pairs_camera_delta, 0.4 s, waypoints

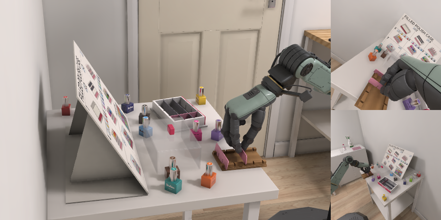R 199 93 1203, -9 91 40, -97 0 -23, 0, tips 19 47 148, 31 63 150, 8 63 150, -14 52 67. Base. Camera 632, 2 -91 -42

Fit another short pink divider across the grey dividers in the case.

position x=-18 y=-54 z=+9 rotation rx=-0.4 ry=+12.0 rz=+5.4 thumb thumb_x=+1 thumb_y=+12 thumb_z=-4 index index_x=-1 index_y=-6 index_z=-2 middle middle_x=+0 middle_y=-6 middle_z=-3 ring ring_x=+0 ring_y=+0 ring_z=+0 | base forward=+0 left=+0 turn_left=+0.0
